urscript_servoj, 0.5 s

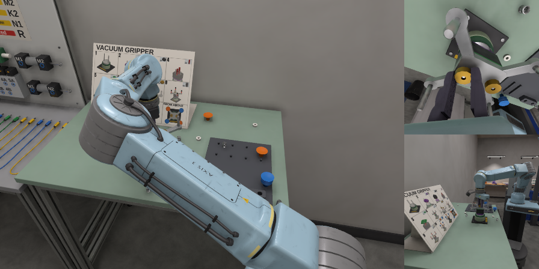R joints -7 66 -72 80 34 92 118, 600 -268 136, 0 -1 -100, -51 -86 1, 22. Torso joints 560. Base. Camera 149 261 651, 35 -70 -62, -89 -46 2
servoj([-0.1295, 1.1455, -1.2529, 1.3949, 0.5998, 1.6114, 2.0572])
rq_move(177)
set_torso([0.560])
set_base([0.000, 0.000, 0.0000])

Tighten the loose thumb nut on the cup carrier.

servoj([-0.1220, 1.1394, -1.2425, 1.3938, 0.5947, 1.6028, 2.0035])
rq_move(124)
set_base([0.000, 0.000, 0.0001])
